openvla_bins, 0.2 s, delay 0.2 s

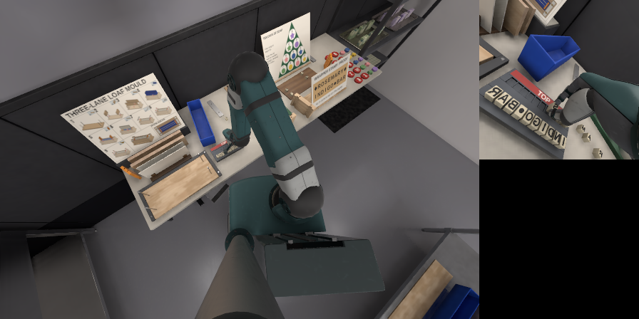R -63 -107 951, 0 34 94, -51 -81 29, 3, tips 16 34 124, 16 61 125, 6 45 63. Base. Head -3 68. Camera 893, 0 -37 -93

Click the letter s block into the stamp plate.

128 129 131 128 128 128 0 128 128 128 128 128 128 128 128 128 128 128 128 128 128
